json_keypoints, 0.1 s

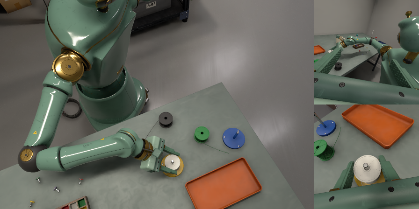R 617 -339 49, 74 20 -64, 26 -96 1, 53. L 405 130 354, -12 -99 -8, -99 11 5, 110. Camera 689 -535 908, -24 39 -89, 89 45 -4
{"right": {"points": [528.0, -362.5, 125.3, 607.7, -303.5, 48.3, 627.1, -374.3, 49.2]}, "left": {"points": [418.7, 249.3, 363.0, 340.2, 137.8, 357.0, 469.2, 123.2, 350.8]}}

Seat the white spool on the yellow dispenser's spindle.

{"right": {"points": [527.5, -362.7, 119.8, 608.2, -308.1, 42.8, 625.1, -369.2, 43.4]}, "left": {"points": [418.7, 249.6, 363.0, 340.2, 138.1, 357.0, 469.2, 123.4, 350.8]}}
